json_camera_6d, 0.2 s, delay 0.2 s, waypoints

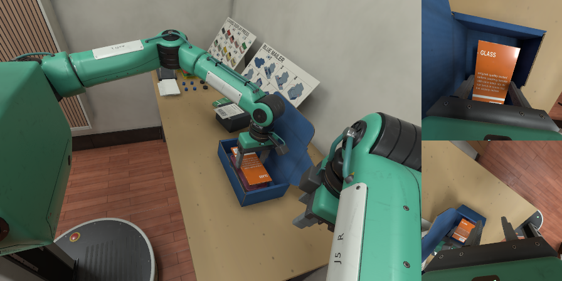R 183 138 401, -12 61 78, -48 65 -59, 44. L 133 72 684, -9 73 67, -95 13 -27, 78. Base. Camera 573, 8 -73 -68
{"right": {"position": [0.183, 0.138, 0.401], "rotation": [0.869, 0.448, -0.211, -0.479, 0.653, -0.586], "gripper": 0.044}, "left": {"position": [0.133, 0.072, 0.684], "rotation": [0.290, 0.665, -0.688, -0.953, 0.132, -0.273], "gripper": 0.078}, "base": [0.000, 0.000, 0.000]}

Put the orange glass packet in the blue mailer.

{"right": {"position": [0.182, 0.137, 0.402], "rotation": [0.871, 0.444, -0.211, -0.475, 0.653, -0.589], "gripper": 0.044}, "left": {"position": [0.131, 0.096, 0.706], "rotation": [0.298, 0.663, -0.687, -0.951, 0.141, -0.277], "gripper": 0.095}, "base": [0.000, 0.000, 0.000]}
